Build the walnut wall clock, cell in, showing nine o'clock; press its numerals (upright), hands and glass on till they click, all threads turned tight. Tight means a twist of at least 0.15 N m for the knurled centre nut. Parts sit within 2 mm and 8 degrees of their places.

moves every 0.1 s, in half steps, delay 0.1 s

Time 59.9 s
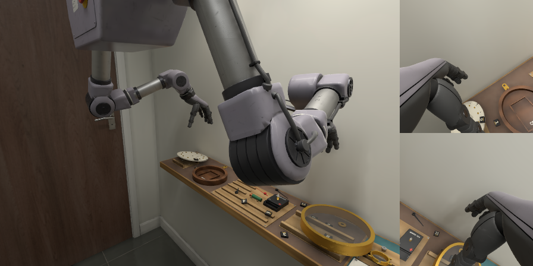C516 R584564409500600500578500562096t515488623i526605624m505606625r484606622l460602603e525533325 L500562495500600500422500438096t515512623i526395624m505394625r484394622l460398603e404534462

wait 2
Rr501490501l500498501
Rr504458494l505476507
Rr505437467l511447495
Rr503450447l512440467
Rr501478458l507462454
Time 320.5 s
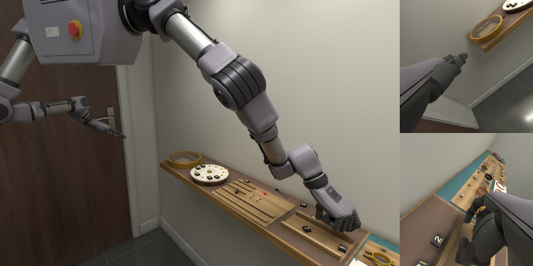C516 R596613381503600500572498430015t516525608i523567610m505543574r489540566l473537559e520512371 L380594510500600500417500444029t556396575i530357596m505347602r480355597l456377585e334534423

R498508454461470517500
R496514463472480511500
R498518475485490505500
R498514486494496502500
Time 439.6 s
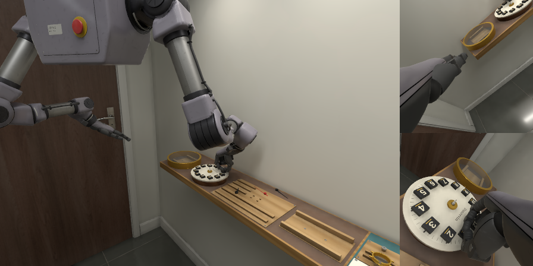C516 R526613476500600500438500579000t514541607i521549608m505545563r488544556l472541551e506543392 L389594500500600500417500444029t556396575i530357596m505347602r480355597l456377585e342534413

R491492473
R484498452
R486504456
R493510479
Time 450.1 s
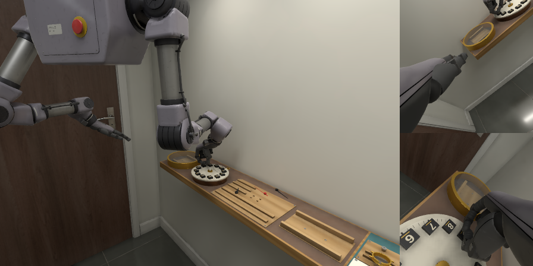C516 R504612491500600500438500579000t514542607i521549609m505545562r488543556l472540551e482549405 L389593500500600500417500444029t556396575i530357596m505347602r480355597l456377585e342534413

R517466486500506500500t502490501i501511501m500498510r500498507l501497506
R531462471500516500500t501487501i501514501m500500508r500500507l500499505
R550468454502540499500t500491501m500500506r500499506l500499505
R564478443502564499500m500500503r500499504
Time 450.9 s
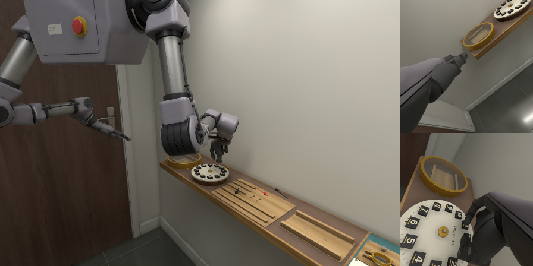C516 R520602477501600501489499599009t515530608i522564610m505543574r489540566l473538559e488544381 L389594500500600500417500444029t556396575i530357596m505347602r480355597l456377585e342533413

R550494454502582499500
R549494457501582497500
R549496457501584497500
R549496457503582497500
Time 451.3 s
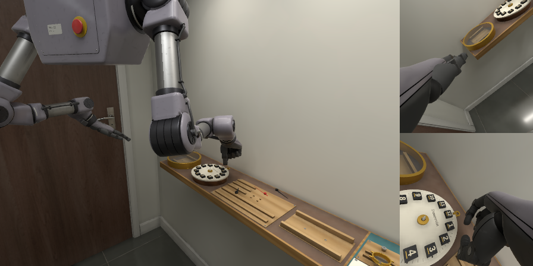C516 R530600468501600502546498589009t515530608i522564610m505543574r489540566l473538559e483541373 L389594500500600500417500444029t556396575i530357596m505347602r480355597l456377585e342533413

R550496454501584497500
R550496454501582497500
R554494453501582497500
R557494450501580496500
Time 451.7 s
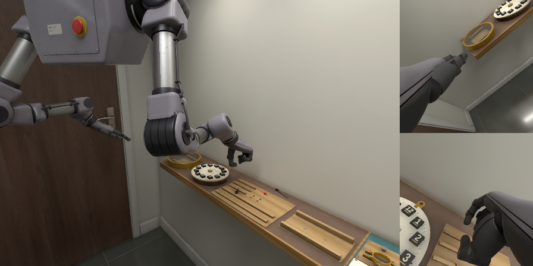C516 R541599458503600503587496548009t515530608i522564610m505543574r489540566l473538559e481541373 L389594500500600500417500444029t556396575i530357596m505347602r480355597l456377585e342533413

R559492449501574496500
R554494453499564498500
R548496459500548500500
R536496469499534498500
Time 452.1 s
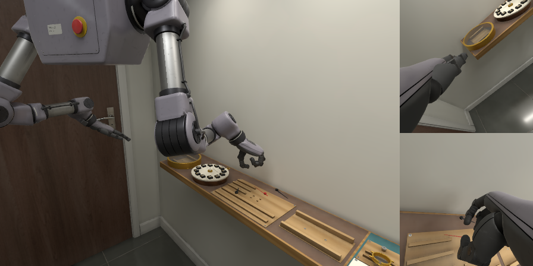C516 R552598448506600502600494499009t515530608i522564610m505543574r489540566l473538559e488541375 L389594500500600500417500444029t556396575i530357596m505347602r480355597l456377585e342533413

R519498481497518499500
R506500494
hold
R500500500500500500500
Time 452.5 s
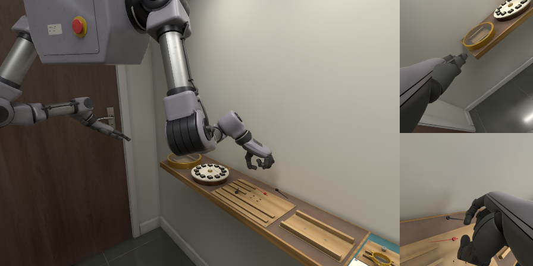C516 R557597444506600501598494483009t515530608i522564610m505543574r489540566l473538559e493540375 L389594500500600500417500444029t556396575i530357596m505347602r480355597l456377585e342533413

hold
B501501499
B504508491
B509521477
B516535461
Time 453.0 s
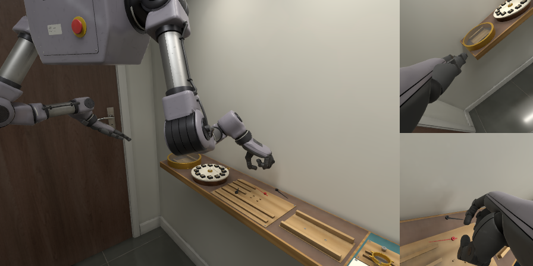C516 R556597443506600500598494480009t515530608i522564610m505543574r489540566l473538559e489540376 L389594503500600500415500447029t556396575i530357596m505347602r480355597l456377585e339534418

B521546449
B525551442
B525551442
B522546449
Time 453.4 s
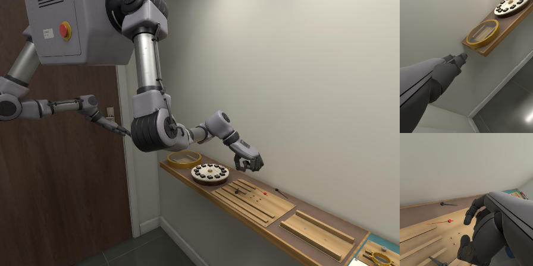C516 R542597439506600500594494465009t515530608i522564610m505543574r489540566l473538559e466540382 L387594525500600500408500461029t556396575i530357596m505347602r480355597l456377585e325534448

B516536460
B510522475
hold
hold
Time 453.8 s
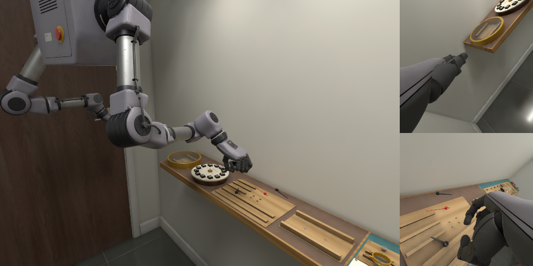C516 R535597438506600499590494458009t515530608i522564610m505543574r489540566l473538559e455540387 L387593537500600500405500469029t556396575i530357596m505347602r480355597l456377585e320534464

hold
hold
hold
hold
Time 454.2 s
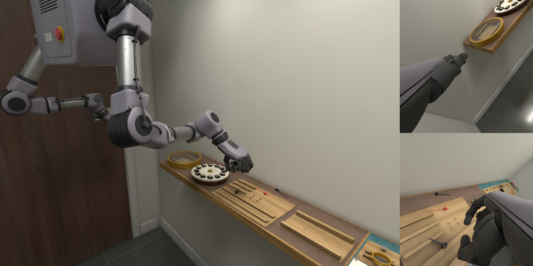C516 R536597437506600499591494458009t515530608i522564610m505543574r489540566l473538559e455540387 L388594536500600500405500468029t556396575i530357596m505347602r480355597l456377585e320534464

R500520500
R499542503
R497562503
R497570503
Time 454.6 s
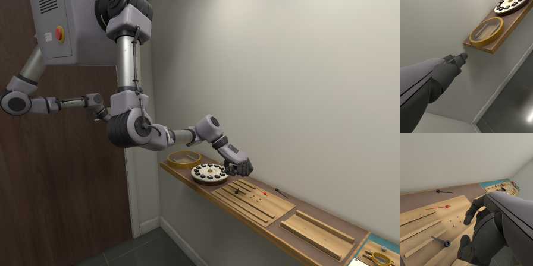C516 R535603438506600499591494458009t515530608i522564610m505543574r489540566l473538559e455541389 L388594536500600500405500468029t556396575i530357596m505347602r480355597l456377585e320534464

R498562501
R498546501
R500524500
hold
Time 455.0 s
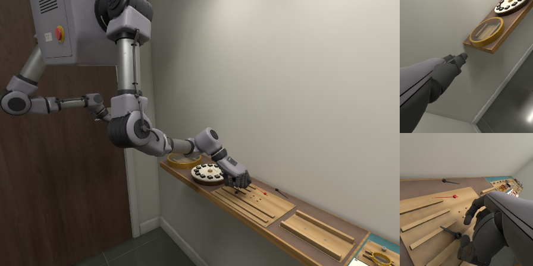C516 R535614438506600499591494458009t515530608i522564610m505543574r489540566l473538559e453544395 L388594536500600500405500468029t556396575i530357596m505347602r480355597l456377585e320534464

hold
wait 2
R500502500498500501500
R500506500
R501510502
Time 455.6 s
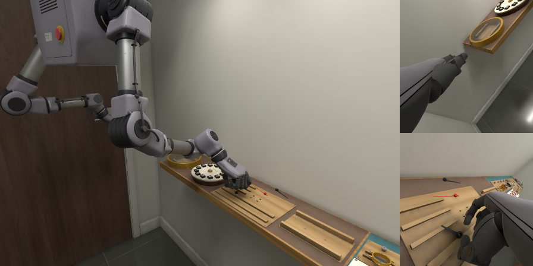C516 R535615438506600498591494458009t515530608i522564610m505543574r489540566l473538559e453544395 L388594536500600500405500468029t556396575i530357596m505347602r480355597l456377585e320534464

R500512500
R500510500
R500512500
R500512500
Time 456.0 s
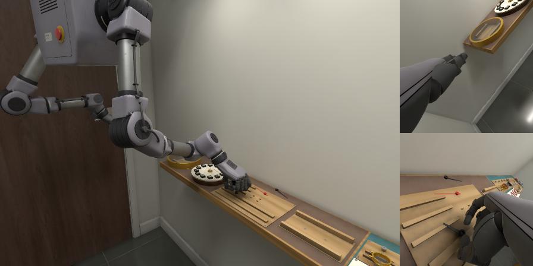C516 R535618438506600498591494458009t515530608i522564610m505543574r489540566l473538559e453544396 L388594536500600500405500468029t556396575i530357596m505347602r480355597l456377585e320534464

R500510500
R500506500
hold
hold
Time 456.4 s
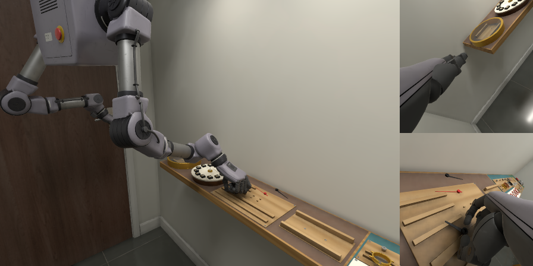C516 R535619438506600498591494458009t515530608i522564610m505543574r489540566l473538559e453545397 L388594536500600500405500468029t556396575i530357596m505347602r480355597l456377585e320534464

Rt500502500i500499500
Rt500505500i499496500
Ri499495500
Ri499495500
Rt500502500i499495500
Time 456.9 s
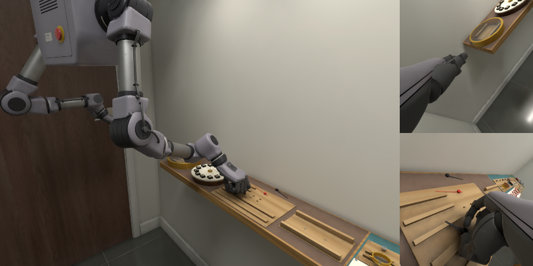C516 R535619438506600498591494458002t515534608i522559610m505543574r489540566l473538559e453545397 L388594536500600500405500468029t556396575i530357596m505347602r480355597l456377585e320534464

Ri499495500
Rt501498500i500499500
Rt501501499i500498498m500500499r500500499l500500499
Rt501503498i500498497m500500497r500500497l500500497
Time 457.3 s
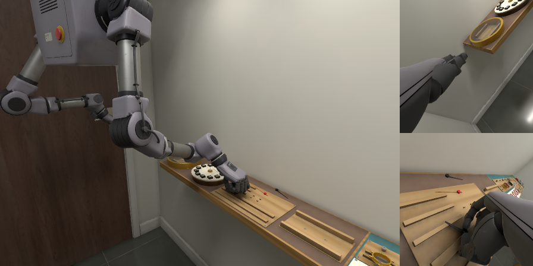C516 R535619438506600498591494458002t515533608i522556610m505543574r489540566l473538559e453545397 L388594536500600500405500468029t556396575i530357596m505347602r480355597l456377585e320534464

Rt501505498i500496498
Rm500500497r500500497
Rt500505498m500500497r500500497l500500498
Rt500506498i499495498m500500497l500500498
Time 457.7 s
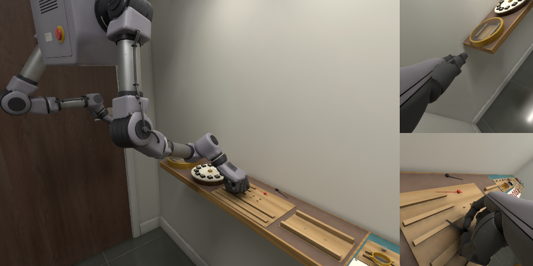C516 R535619438506600498591494458001t516534608i522556609m505544570r489540562l473538556e453545397 L388594536500600500405500468029t556396575i530357596m505347602r480355597l456377585e320534464

R500500500m500500497r500500497l500500498
R500492500m500500497l500501498
R500482500m500500497r500501497l500501498
R499464503
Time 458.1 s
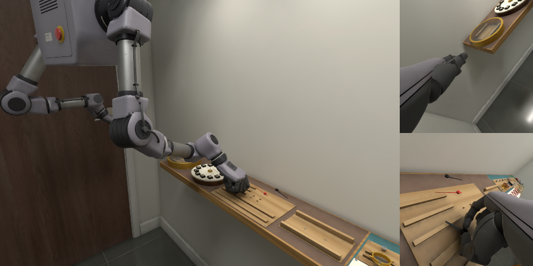C516 R535617438506600498591494458000t515534608i522556610m505544566r488541559l473539553e453544396 L387594536500600500405500468029t556396575i530357596m505347602r480355597l456377585e320534464

R496450508500496500500m500500497r500501498l500501498
R481446532500480500500
R463450561501462502500
R449468582501446502500m500501499r500501499l500501499
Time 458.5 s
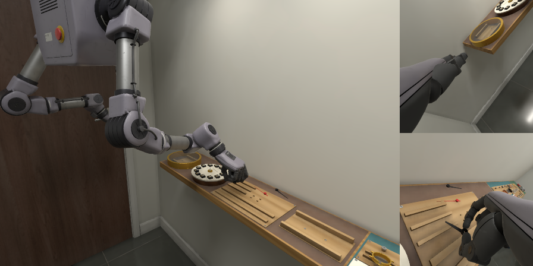C516 R531607445506600499596494471000t515535608i522556610m505544563r488542557l472539551e448544394 L388594536500600500405500468029t556396575i530357596m505347602r480355597l456377585e320534464

R445486590501436502500
R443496595501430502500
R445500594501432502500
R450504586501444502500
